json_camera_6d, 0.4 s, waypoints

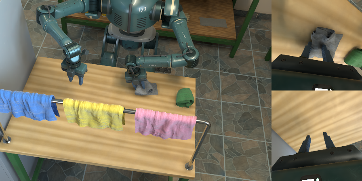R -290 -48 1537, -7 61 79, 93 33 -17, 43. L 22 -20 1773, 22 60 77, 97 -12 -19, 35. Base. Camera 2210, 7 -61 -79
{"right": {"position": [-0.290, -0.048, 1.537], "rotation": [0.364, -0.721, 0.589, 0.929, 0.326, -0.174], "gripper": 0.043}, "left": {"position": [0.022, -0.020, 1.773], "rotation": [0.020, -0.793, 0.608, 0.975, -0.120, -0.189], "gripper": 0.035}, "base": [0.000, 0.000, 0.000]}

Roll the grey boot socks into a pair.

{"right": {"position": [-0.289, -0.048, 1.538], "rotation": [0.364, -0.722, 0.589, 0.929, 0.326, -0.174], "gripper": 0.043}, "left": {"position": [0.028, -0.020, 1.773], "rotation": [0.020, -0.795, 0.606, 0.962, -0.149, -0.227], "gripper": 0.027}, "base": [0.000, -0.001, 0.001]}
